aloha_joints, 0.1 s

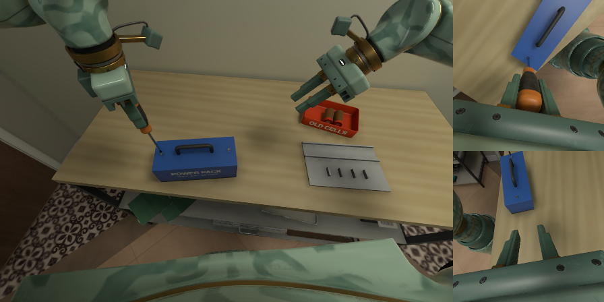R joints 93 67 -83 108 -81 79 -77, 455 -212 228, 0 66 -76, 100 0 0, 30. L joints 117 41 -99 116 -109 106 -31, 423 159 246, 0 0 -100, -94 -34 0, 29. Torso joints 319. Base. Camera 143 -6 521, 54 -5 -84, -9 -100 0
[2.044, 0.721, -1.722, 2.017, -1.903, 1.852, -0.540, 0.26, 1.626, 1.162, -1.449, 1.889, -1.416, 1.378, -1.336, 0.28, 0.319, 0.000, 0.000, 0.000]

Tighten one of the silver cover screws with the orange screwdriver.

[2.006, 0.719, -1.678, 2.015, -1.940, 1.893, -0.057, 0.00, 1.625, 1.163, -1.449, 1.889, -1.416, 1.378, -1.337, 0.28, 0.319, 0.000, 0.000, 0.000]
